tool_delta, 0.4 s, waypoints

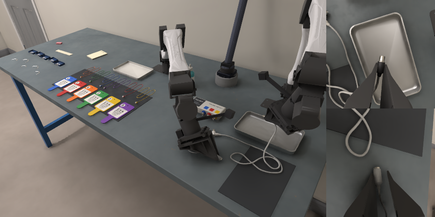R 125 567 510, 31 80 -51, -30 -43 -85, 23. L 306 502 603, -14 94 31, 93 2 35, 12. Camera 1387, -4 59 80, 100 7 0

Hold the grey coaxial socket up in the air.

R500500500500500500499 L504518509496500519499
